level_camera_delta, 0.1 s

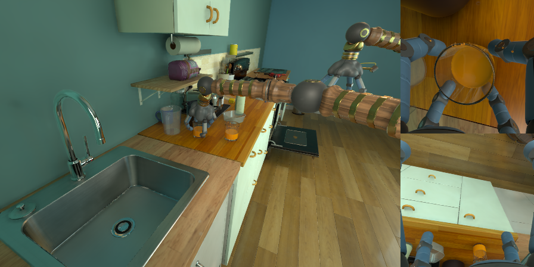R 663 246 919, 0 100 0, -86 0 -51, 195, tips 0 -110 179, 109 0 179, 0 109 179, -109 0 179. L 1 440 993, -10 90 42, 95 -4 32, 79, tips 0 54 179, 54 -1 179, -1 -45 179, -52 0 179. Camera 501, 1 44 90, 100 -2 0

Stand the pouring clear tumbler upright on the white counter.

R500500500500500500500 L500477499500500500536t500516500i519501500m501476500r484500500
